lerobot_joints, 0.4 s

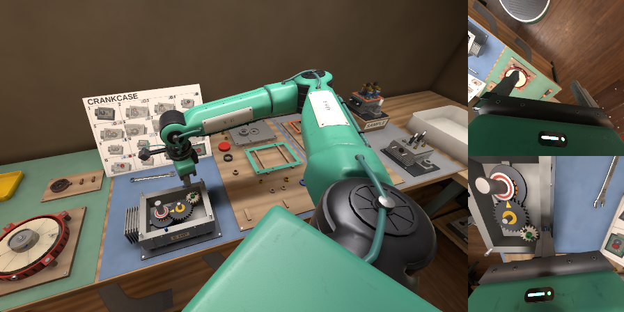R joints 90 59 -99 117 -94 82 -11, 504 -284 94, 0 0 -100, 93 -36 0, 0. L joints 152 55 -124 108 126 -99 46, 466 316 428, 0 0 -100, 0 100 0, 110. Torso joints 630. Base. Head -49 42. Camera 110 -63 597, 49 -55 -68, -75 -66 0
{"right_j1.pos": 89.9, "right_j2.pos": 59.5, "right_j3.pos": -98.9, "right_j4.pos": 117.5, "right_j5.pos": -94.4, "right_j6.pos": 82.0, "right_j7.pos": -10.6, "right_grip.pos": 0, "left_j1.pos": 151.6, "left_j2.pos": 54.6, "left_j3.pos": -124.1, "left_j4.pos": 108.2, "left_j5.pos": 126.3, "left_j6.pos": -98.6, "left_j7.pos": 46.0, "left_grip.pos": 100, "t1.pos": 629.9, "forward.pos": 0.0, "left.pos": 0.0, "turn_left.pos": 0.0, "pan.pos": -48.7, "tilt.pos": 42.4}

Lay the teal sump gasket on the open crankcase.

{"right_j1.pos": 90.2, "right_j2.pos": 59.5, "right_j3.pos": -98.7, "right_j4.pos": 117.5, "right_j5.pos": -94.2, "right_j6.pos": 82.4, "right_j7.pos": -10.7, "right_grip.pos": 0, "left_j1.pos": 151.6, "left_j2.pos": 54.6, "left_j3.pos": -124.1, "left_j4.pos": 108.3, "left_j5.pos": 126.3, "left_j6.pos": -98.6, "left_j7.pos": 46.0, "left_grip.pos": 100, "t1.pos": 630.3, "forward.pos": 0.1, "left.pos": 0.0, "turn_left.pos": 0.0, "pan.pos": -48.5, "tilt.pos": 42.4}
